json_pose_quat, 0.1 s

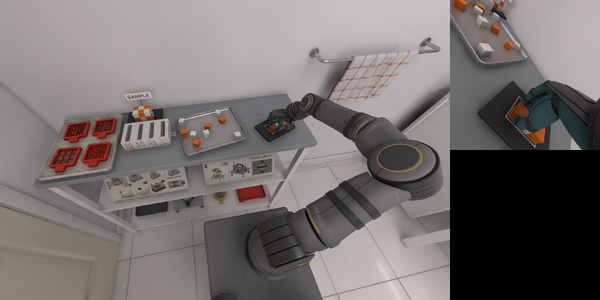R 502 -160 34, 1 1 -100, 91 40 1, 20, tips 13 23 104, 18 55 105, 3 55 105. Base. Camera 11 145 596, 58 -11 -81, -18 -98 0
{"arm": {"position": [0.502, -0.160, 0.034], "rotation": [0.003, 0.546, 0.838, 0.006], "gripper": 0.020, "thumb": [0.013, 0.023, 0.104], "index": [0.018, 0.055, 0.105], "middle": [0.003, 0.055, 0.105]}, "base": [0.000, 0.000, 0.000]}

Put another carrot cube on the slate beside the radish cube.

{"arm": {"gripper": 0.023, "thumb": [0.013, 0.021, 0.104], "index": [0.018, 0.058, 0.105], "middle": [0.003, 0.058, 0.105]}}
